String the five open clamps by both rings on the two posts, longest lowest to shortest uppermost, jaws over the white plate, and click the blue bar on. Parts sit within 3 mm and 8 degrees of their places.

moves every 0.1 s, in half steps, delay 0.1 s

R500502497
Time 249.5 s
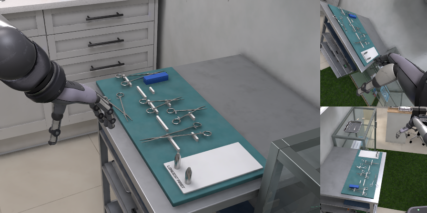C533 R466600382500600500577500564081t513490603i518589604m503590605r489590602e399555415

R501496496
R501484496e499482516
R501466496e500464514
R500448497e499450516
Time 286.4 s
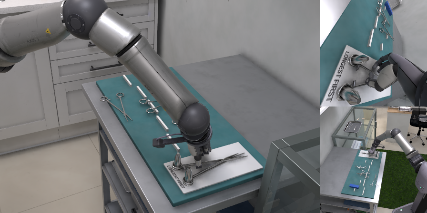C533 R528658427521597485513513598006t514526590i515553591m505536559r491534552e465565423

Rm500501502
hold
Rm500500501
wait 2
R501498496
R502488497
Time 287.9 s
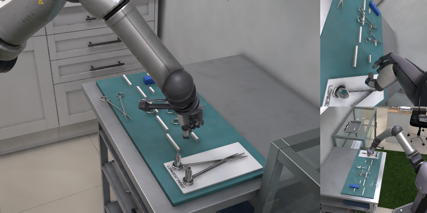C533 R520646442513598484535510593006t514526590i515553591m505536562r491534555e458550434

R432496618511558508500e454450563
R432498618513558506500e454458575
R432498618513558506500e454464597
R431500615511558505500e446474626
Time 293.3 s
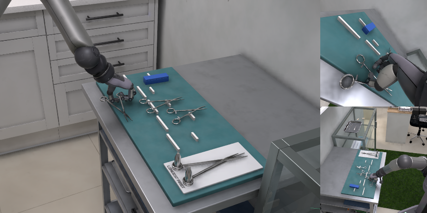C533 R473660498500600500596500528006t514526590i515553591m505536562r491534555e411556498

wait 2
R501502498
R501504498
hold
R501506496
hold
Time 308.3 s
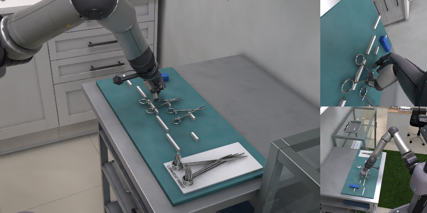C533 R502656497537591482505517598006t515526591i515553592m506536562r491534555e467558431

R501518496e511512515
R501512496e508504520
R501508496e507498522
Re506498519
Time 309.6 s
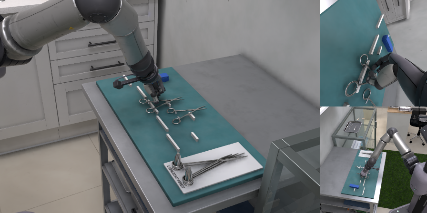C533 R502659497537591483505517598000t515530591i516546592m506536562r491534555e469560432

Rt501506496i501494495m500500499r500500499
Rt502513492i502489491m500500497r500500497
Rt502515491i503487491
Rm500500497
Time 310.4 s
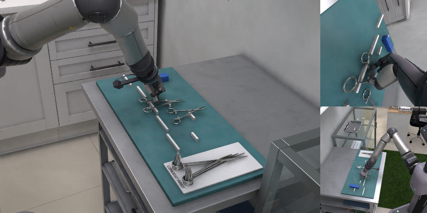C533 R501659498537591483505517598000t515531590i516544591m506537557r491534551e469560432

Rt502516490i503486490m500500497r500501498
hold
hold
R501498496m500501499r500501498
R502488494
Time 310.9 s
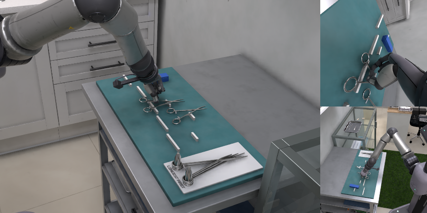C533 R501659498537591483505517598000t515532590i516544591m506537554r491535548e469560432

R501470491e481454541
R504452481e463428552
R508438464499500502500
R518438439499500504500
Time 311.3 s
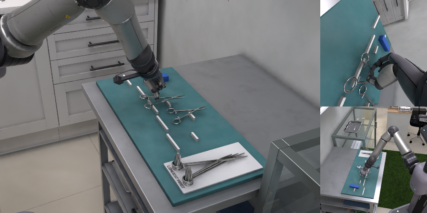C533 R502653496537591483505517598000t515532590i516544592m506538553r491536547e466553435

R529448413499502504500e443432543
R537466392500504507500
R542482378500506507500
R544494372499506509500
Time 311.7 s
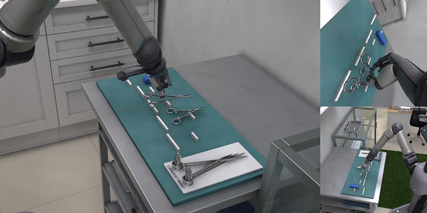C533 R506646485535592482505517598000t515532590i516544592m506538553r491536547e456541440

R544500367498506510500e505502521
R544502367498506510500e516508533
R544502367498506510500e527516541
R545500370499506509500e533524533
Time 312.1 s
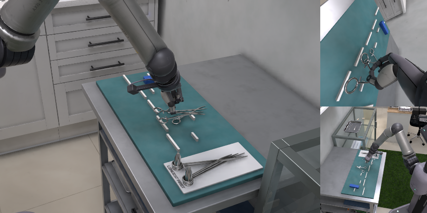C533 R513645460528594481508518598000t515532590i516544592m506538553r491536547e456541442

R543500369499504509500e537534514
R542500371500504510500e537540492
R541500375500504510500e535542481
R536502393499506509500
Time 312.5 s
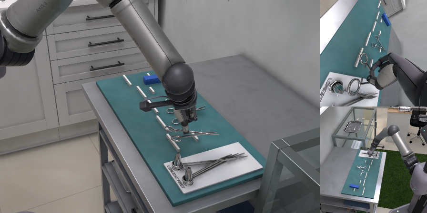C533 R521644439522595480509519598000t514532590i516544592m506538553r491536547e462546443

R526502418
R517502448
hold
hold
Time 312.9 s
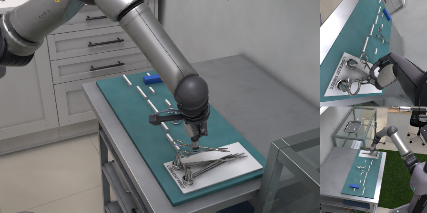C533 R525644426519596479510520598000t514532590i516544592m506538553r491536547e466553439

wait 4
R501502498
hold
hold
R502504497505496496500
R502506497512494494500e502504497
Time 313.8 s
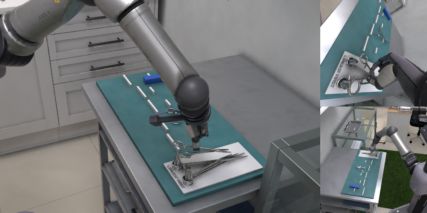C533 R525644426519596479511520597000t514532590i516544592m506538553r491536547e466553438

R503508495518488488500e504510488
R503508492523484484500e506514485
R500510493527482482500e507518480
R497514493529482483500t503515490i503485488e508522481
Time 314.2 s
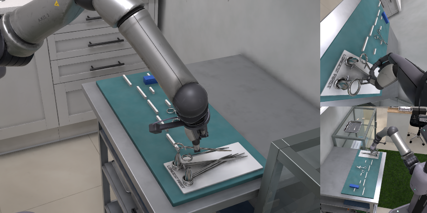C533 R525645426525596488506511599000t514532590i516544592m506538553r491536547e467555435

R499522494521486488500e511524488
R499530494513492492500e513524492
R500540497512496494500e516526499
R500544497512498494500e517530500
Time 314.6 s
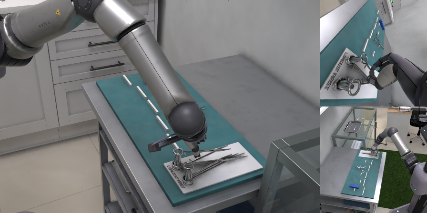C533 R525648426533594503497498600000t515532590i516544592m506538553r491536547e469560431

R501538496511500495500e514526500
R501530496t502512493i502488491
Rt501504498i501496497
Rt500499500i500501500
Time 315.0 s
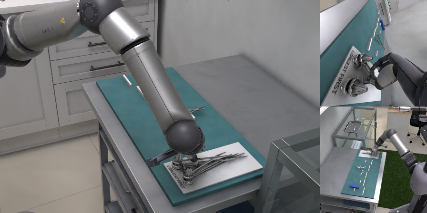C533 R525654426536593509497492600000t514532590i516544592m506538553r491536547e471565430

Rt500498500i500502500
R501502496t500496500i499504500
Rt500494500i499508500m500499503r500499503
Rt500496500m500500505r500498505
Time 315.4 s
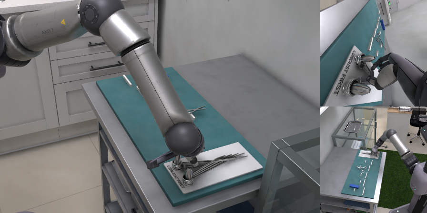C533 R525655426536593509497492600000t515530590i516546592m506538553r491536547e472566430

Ri499504500m500500505r500498505
Rm499500505r500499505
Rm499500504
Rm500500503r500500503
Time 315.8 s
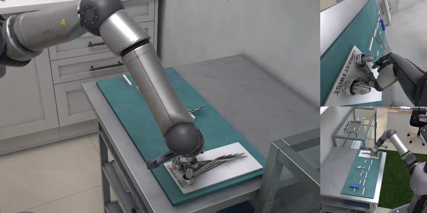C533 R525655426536593509497492600006t515526590i515553592m506537559r491533553e472566430

hold
Rm500500501
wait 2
R502498497m500500501
R501492498
R502476501
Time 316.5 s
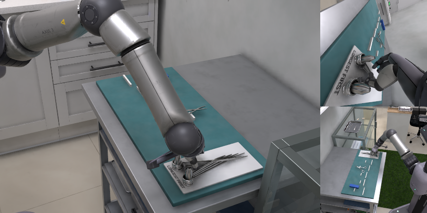C533 R525655426536593509497492600006t515526590i515553592m505537562r491533556e472566430

R500464510
R500460532497504500500
R497468559494508501500
R496484590491514499500
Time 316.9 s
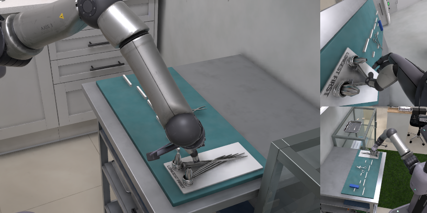C533 R525651427536593509497492600006t515526590i515553592m505537562r491533556e470562432

R495498611490516500500
R493508622489518502500e479452578
R492512626489518502500e480460581
R491514628489518502500
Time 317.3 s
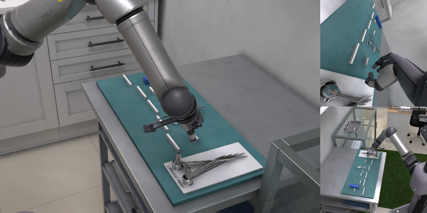C533 R525648445536593500506498600006t515526590i515553592m505537562r491533556e467552442

R488514628489518502500
R486514627489518502500
R485514622489516502500e485488577
R486518610490514503500
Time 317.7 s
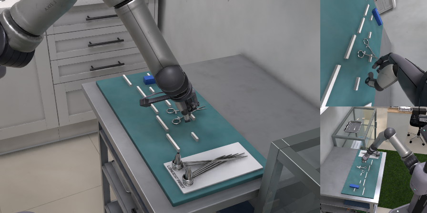C533 R523650464535593491516504599006t515526590i515553592m505537562r491533556e464548454

R488522594493510503500
R493522566496506502500
R495518538
R499512516500502500500
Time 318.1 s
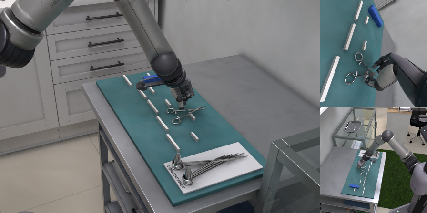C533 R521653484532593482524510597006t515526590i515553592m505537562r491533556e463548463

hold
hold
hold
hold
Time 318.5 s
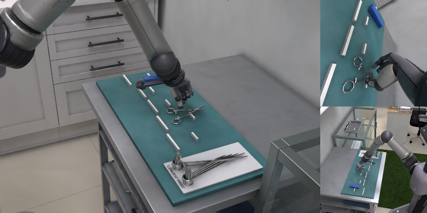C533 R521654486532593481525511596006t515526590i515553592m505537562r491533556e463549465

R504512498509498501500
R507520497513498502500
R505526496513498502500
R503526495
R501522498
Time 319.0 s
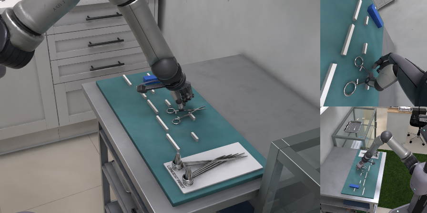C533 R521657487531594487524506597006t515526590i515553592m505537562r491533556e466551462

R501516498
R500512497
R501508496
hold
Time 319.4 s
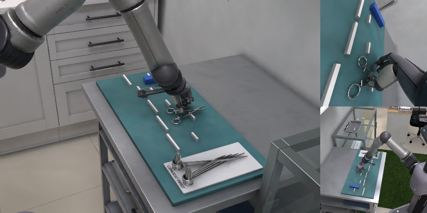C533 R521660487531594488524504597006t515526590i515553592m505537562r491533556e468553462

hold
hold
Rt500504500i501495500
hold
Rt500504500i500495500
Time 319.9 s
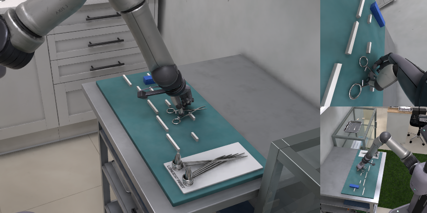C533 R521660487531594488524504597003t515528590i515550592m505537563r491533556e468553462

Ri500495500
Rt500502500i500495499
Rt500503500i501495499
Rt500499500i500499499
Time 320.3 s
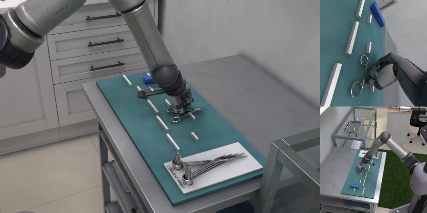C533 R521660487531594488524504597000t515531591i516545592m505537563r491533556e468553462

Rt501505496i501494496m500500499r500500499
Rt502512492i503489492m500500497r500500497
Rt502516490i503486490
Rt502514492i503487491m500500497
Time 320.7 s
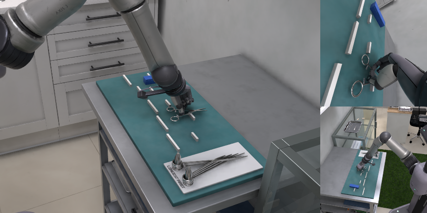C533 R521660487531594488524504597000t515532589i516543591m505537561r491534554e468553462

Ri503487491m500500497r500500498
Rr500500498
Rt503514492m500500497r500500498
Rr500500498
hold
Rm500500498r500501498
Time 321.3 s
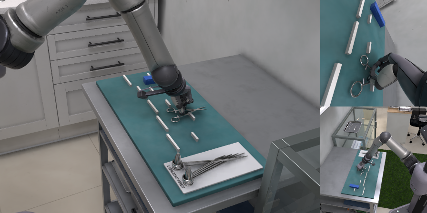C533 R521660487531594488524504597000t514533589i516543591m505537556r491534550e468553462

R500498497
R500494497
R502480494m500501498r500501499
R501464488
R503444475
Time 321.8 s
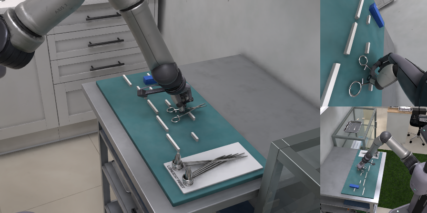C533 R521659487531594488523504597000t514533589i516543591m506537554r491535548e467553462

R502430460
R503434433499498504500i503487491r500501499
R504450410499498509500
R506472387498496510500
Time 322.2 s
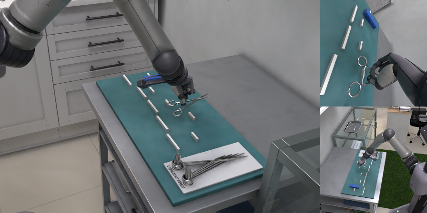C533 R522647479531594488523505597000t514533589i516543591m506538552r491536547e462546460

R508488374498496513500e509508487
R507500365497494515500e519518484
R507502365497494515500e524526480
R505504364495494514500e527530472
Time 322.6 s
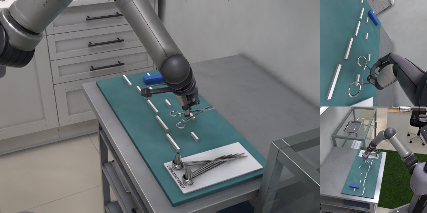C533 R522645461525596488520507598000t514533589i516543591m506538552r491536547e463546455

R506504363495494514500
R505504367495494514500
R505504374495494514500
R504504400496494512500
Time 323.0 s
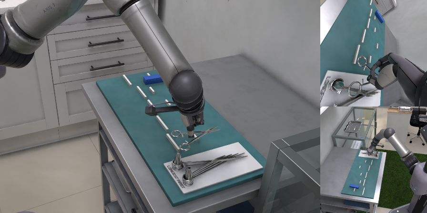C533 R523645439518598487516511598000t514533589i516543591m506538552r491536547e467552448

R503502429
R503502461
hold
hold
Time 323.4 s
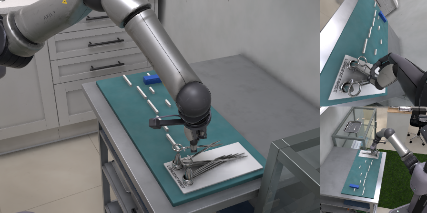C533 R523645425513598486512513598000t514533589i516543591m506538552r491536547e470557442

hold
R502504497499498504500
R502508497499494509500
R502514497500490514500
R502520497499488516500
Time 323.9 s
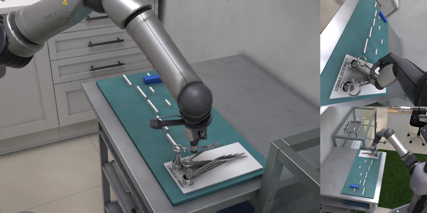C533 R523645425511598485511513598000t514533589i516543591m506538552r491536547e471558442

R502526497500488514500
R502530497
R502536497506496502500
R501538496510498497500
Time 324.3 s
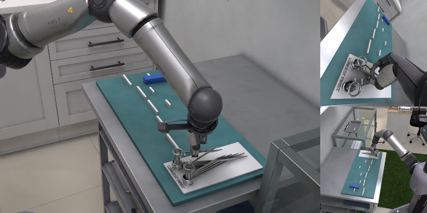C533 R523649425504599485503515599000t514533589i516543591m506538552r491536547e473563441

R501532496e506514495
R501522496507500497500t503511494i502490494e504508501
R502512497t501504498i501496498
Rt500499500i500501500
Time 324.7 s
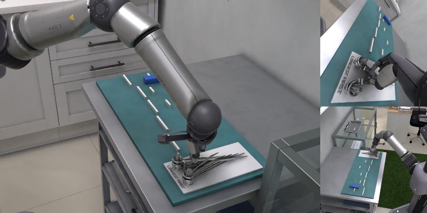C533 R523654425505599490503510599000t514533589i516543591m506538552r491536547e475567438

Rt500498500i500502500
Rt500497499i500503499
Rt500496500i499504499
Rt500496501i499507500m500499504r500499504
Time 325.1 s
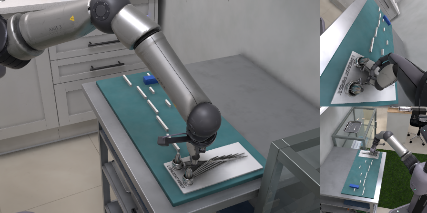C533 R524655425505599490503509600000t514531589i516545591m506538552r491536547e475567438

Ri499506501m500498506
Rt500498501m500499507r500499504
Rm500500505r500499504
Rm500500504r500499504
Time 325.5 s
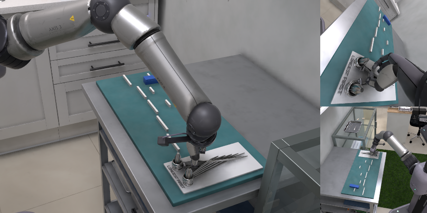C533 R524655425505599490503510600004t514527590i515552591m506536558r491535551e475567438

hold
Rr500500502
Rr500500501
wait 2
R500498497
R501488498
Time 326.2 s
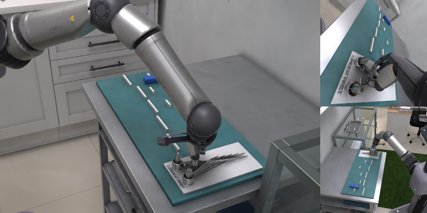C533 R524655425505599490503510600006t514526590i515553592m506536562r492534555e475567438

R499472504
R496458517501498498500t500496500i499505500
R489458546500494497500t499488500i498512500
R482466578500490497500
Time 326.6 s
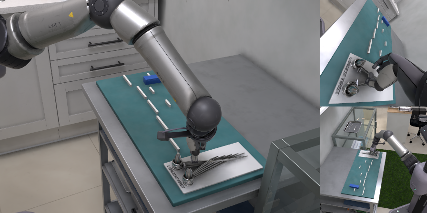C533 R523652425505599490503510599006t514526590i515553592m506536562r492534555e474564439

R477480606500486497500e476446576
R473490623500482497500e474452579
R470498630501482496500e473458581
R467500633501482496500
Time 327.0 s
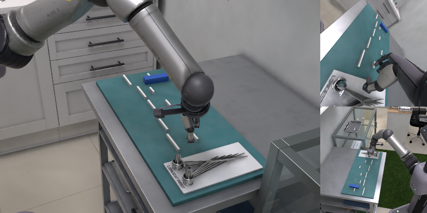C533 R521646439508599490497510599023t513515590i513564592m506536562r492534555e470556449

R467500633501482496500
R469502635501482496500
R469502635501480496500
R469500635501482496500e470486574
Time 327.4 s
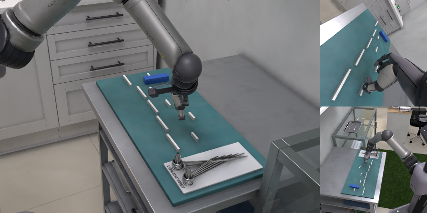C533 R515646465512599491486511598023t513514590i513565592m506536562r492534555e465550460

R469500635502482497500e470492577
R469500635502482497500
R468500636502482497500
R467500633501482496500
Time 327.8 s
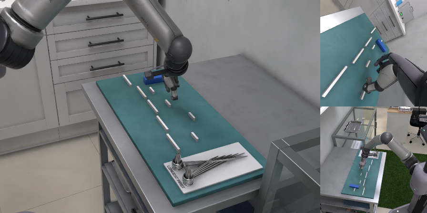C533 R510646489516599493475511596023t513514590i513565592m506536562r492534555e460547471

R467500633501482496500e469512576
R467502633502482497500e470518577
R470506630502482497500e474526575
R472512620502484497500e479530568
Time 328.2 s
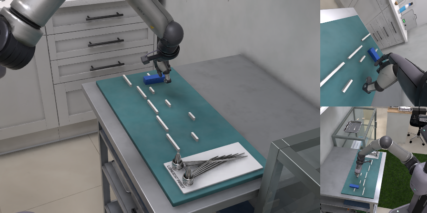C533 R505645512519598495465512593023t513514590i513565592m506536562r492534555e456548482

R478526597502488497500e489538558
R483538573e497542549
R488540548
R493532527
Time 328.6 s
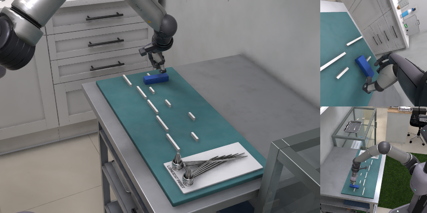C533 R501649531521598497459512590023t513514590i513565592m506536562r492534555e453553491

R496520512
R499510502
R500504497
hold
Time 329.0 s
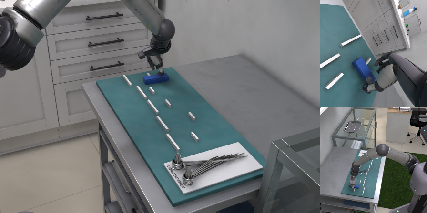C533 R500653535521598497458512590023t513514590i513565592m506536562r492534555e454556493

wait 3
R501500496
hold
hold
R500500493508502503500
R500502493515506506500
R502504490522508511500
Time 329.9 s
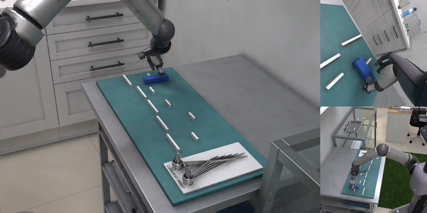C533 R500653535520598498459511590023t513514590i513565592m506536562r492534555e455556492

R502506490525510510500
R502508490525510510500
R503508492523510509500
R502514494
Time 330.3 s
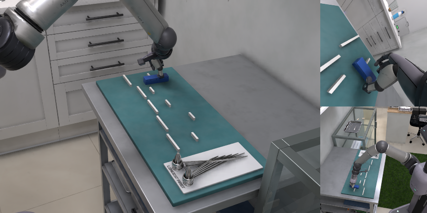C533 R500654534515598510463496593023t513514590i513565592m506536562r492534555e461556485

R501520496
R501522496503502502500
R500520497
R501516496
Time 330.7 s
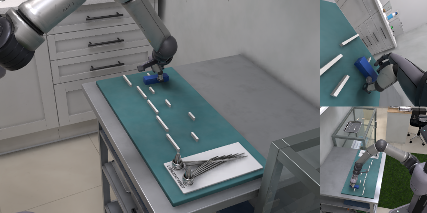C533 R500656534513598516466489593023t513514590i513565592m506536562r492534555e464558482

R501510496e499514519
R500506497
hold
R500502497
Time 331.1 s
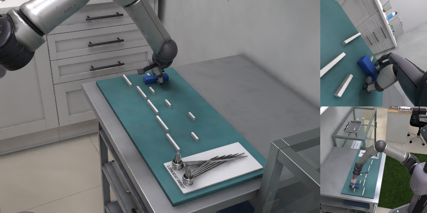C533 R500658534512598516467489594023t513514590i513565592m506536562r492534555e465560482

Rt501504500i501496500
Ri501495500
Ri501495500
Rt500502500i500495500
